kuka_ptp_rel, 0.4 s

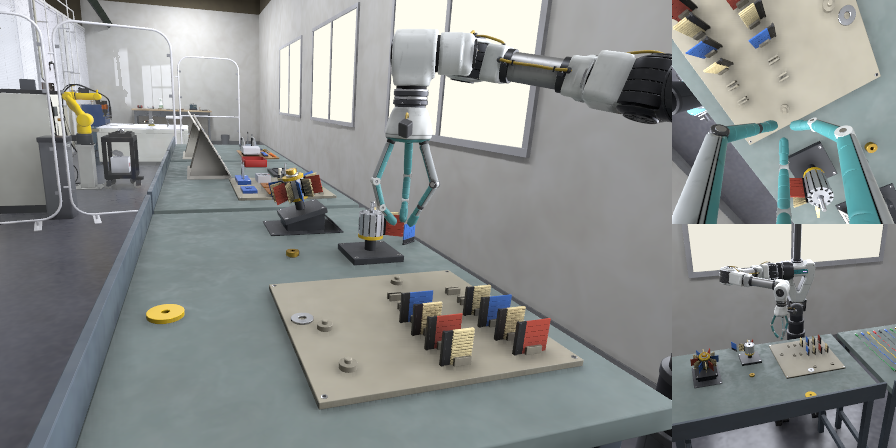R joints 110 55 -104 121 99 -86 119, 513 -227 977, -1 -1 -100, 58 -81 0, 22, tips 0 -18 199, 15 9 199, -15 9 199. Torso joints 342. Base. Camera 809 557 1179, -20 -95 -25, -98 20 4

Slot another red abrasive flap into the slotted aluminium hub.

PTP_REL {A1 -1.53, A2 -14.79, A3 0.78, A4 -4.20, A5 0.42, A6 2.93, A7 24.09}
GRIP(22.7)
